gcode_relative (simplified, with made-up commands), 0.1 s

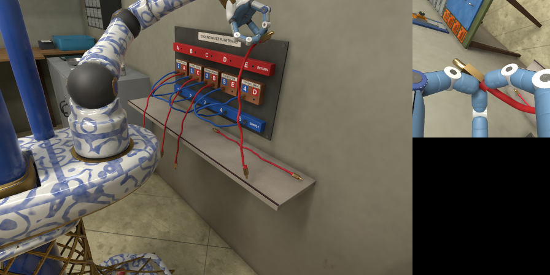R 462 -166 1252, 3 -80 -60, 0 60 -80, 9, tips 0 -12 127, 12 5 133, -11 4 133. Base. Camera -85 -627 1314, 56 69 -46, 79 -61 4

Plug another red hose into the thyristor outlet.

G91 G1 X-7.9 Y19.8 Z-8.6 A0.6 B0.1 C2.9 S0.2
